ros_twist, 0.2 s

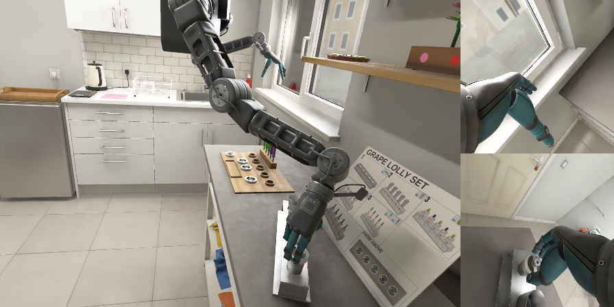R 444 -643 105, -10 3 -99, -49 -87 2, 42, tips 15 13 124, 25 70 126, 6 70 126, -10 43 56. L 323 499 383, 0 0 -100, -100 0 0, 96, tips 15 12 123, 21 -106 124, 4 -106 125, -13 -107 122. Base. Camera 334 -1195 553, -12 92 -37, 98 16 8

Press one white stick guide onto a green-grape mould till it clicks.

right_twist: {linear: {x: 0.001, y: -0.004, z: -0.005}, angular: {x: -0.07, y: -0.16, z: 0.00}}
right_gripper: {position: 0.028}
right_thumb: {thumb_x: 0.000, thumb_y: 0.000, thumb_z: 0.000}
right_index: {index_x: 0.000, index_y: 0.000, index_z: 0.000}
right_middle: {middle_x: 0.000, middle_y: 0.000, middle_z: 0.000}
right_ring: {ring_x: 0.000, ring_y: 0.000, ring_z: 0.000}
left_twist: {linear: {x: 0.000, y: 0.000, z: 0.000}, angular: {x: 0.00, y: 0.00, z: 0.00}}
left_gripper: {position: 0.096}
left_thumb: {thumb_x: 0.000, thumb_y: 0.000, thumb_z: 0.000}
left_index: {index_x: 0.000, index_y: 0.000, index_z: 0.000}
left_middle: {middle_x: 0.000, middle_y: 0.000, middle_z: 0.000}
left_ring: {ring_x: 0.000, ring_y: 0.000, ring_z: 0.000}
cmd_vel: {linear: {x: 0.000, y: 0.000}, angular: {z: 0.00}}
